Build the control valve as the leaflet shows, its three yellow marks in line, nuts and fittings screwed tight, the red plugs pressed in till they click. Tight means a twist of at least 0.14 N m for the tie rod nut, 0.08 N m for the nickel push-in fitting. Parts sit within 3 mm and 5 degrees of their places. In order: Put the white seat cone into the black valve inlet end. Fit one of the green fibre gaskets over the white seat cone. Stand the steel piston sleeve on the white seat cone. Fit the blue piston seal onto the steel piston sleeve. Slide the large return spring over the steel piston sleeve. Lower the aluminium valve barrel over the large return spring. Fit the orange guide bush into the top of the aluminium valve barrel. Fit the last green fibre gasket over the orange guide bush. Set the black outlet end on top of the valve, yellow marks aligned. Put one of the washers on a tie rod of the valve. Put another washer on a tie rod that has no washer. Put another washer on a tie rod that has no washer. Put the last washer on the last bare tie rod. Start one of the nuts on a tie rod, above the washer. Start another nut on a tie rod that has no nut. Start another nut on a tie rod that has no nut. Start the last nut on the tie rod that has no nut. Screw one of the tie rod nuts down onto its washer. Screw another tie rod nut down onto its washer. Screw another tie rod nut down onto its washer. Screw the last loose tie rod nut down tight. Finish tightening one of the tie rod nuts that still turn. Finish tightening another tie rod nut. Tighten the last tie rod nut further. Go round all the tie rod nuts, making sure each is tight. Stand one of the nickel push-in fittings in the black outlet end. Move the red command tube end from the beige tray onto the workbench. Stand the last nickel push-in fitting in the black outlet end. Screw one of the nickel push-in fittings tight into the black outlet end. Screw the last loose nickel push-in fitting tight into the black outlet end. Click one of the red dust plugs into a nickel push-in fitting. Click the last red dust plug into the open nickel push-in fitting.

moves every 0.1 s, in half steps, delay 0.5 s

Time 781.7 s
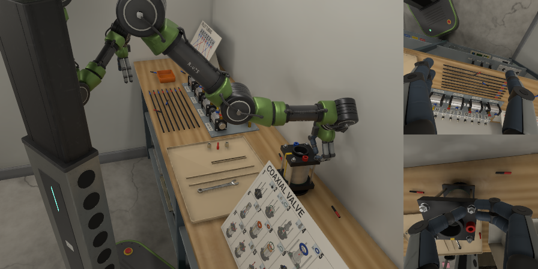C533 R607688494500600500527500404013t500484629i512514630m488515631e526622472 L409662619500600500456500590126t500575645i512426647m488426647e376647539

Rt500504500i500496500m500496500
Rt500505500i500495500m500495500
Rt500505500m500495500
Rt500505500i500495500m500499500
Rt500505500i500495500m500500499
Rt500505500i500495500
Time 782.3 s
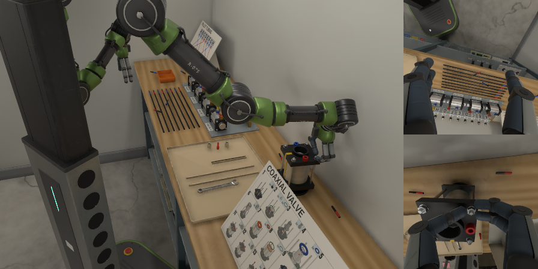C533 R607689494500600500527500404013t500484629i512514630m488515631e526622472 L409662619500600500456500590126t500575645i512426647m488426647e376647539

R496498501t500503498i500499499m500496498
Rt500508493i500495496m500490495
Rt500514488i500491493m500484492
Rm500484491
